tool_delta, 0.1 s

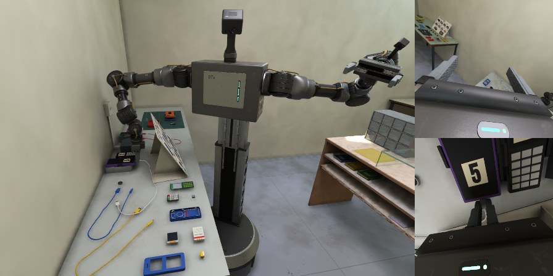R -402 642 1093, -5 100 -1, -18 0 98, 11. L 477 84 646, -72 11 -68, -69 -20 70, 110. Base. Camera 696, 1 41 91, 100 -2 0

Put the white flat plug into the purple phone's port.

R500499499501499500515 L500499500 B500500500
